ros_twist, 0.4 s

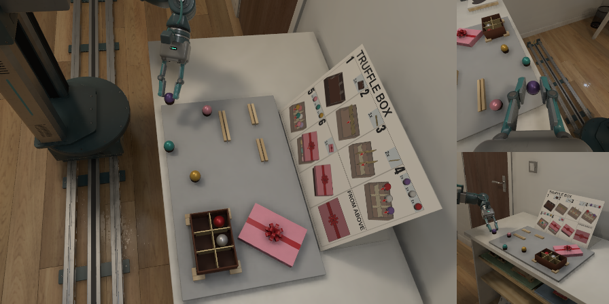R 402 -441 101, -26 -80 -54, -94 34 -5, 26. Camera 388 -1014 837, 17 45 -88, 98 -18 9

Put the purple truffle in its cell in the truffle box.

twist: {linear: {x: 0.041, y: -0.223, z: 0.045}, angular: {x: -0.45, y: -0.18, z: 0.55}}
gripper: {position: 0.025}
